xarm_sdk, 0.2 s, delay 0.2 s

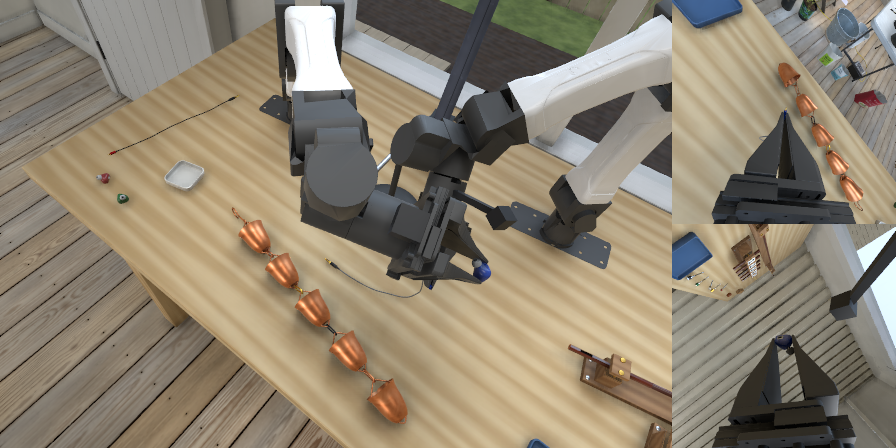R 416 163 269, -22 96 -17, -90 -14 40, 21. L 376 127 142, 70 15 -69, 45 -85 27, 2. Camera 700 129 672, -52 -25 -82, -51 86 5
right.set_servo_cartesian([416.0, 162.9, 269.4, 112.4, 64.1, -146.8])
right.set_gripper_position(240)
left.set_servo_cartesian([375.8, 126.9, 142.4, 158.9, -42.0, 42.2])
left.set_gripper_position(27)

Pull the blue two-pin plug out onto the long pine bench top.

right.set_servo_cartesian([412.6, 155.3, 260.4, 114.1, 63.1, -145.4])
right.set_gripper_position(188)
left.set_servo_cartesian([376.1, 133.8, 143.4, 156.2, -41.6, 45.2])
left.set_gripper_position(6)
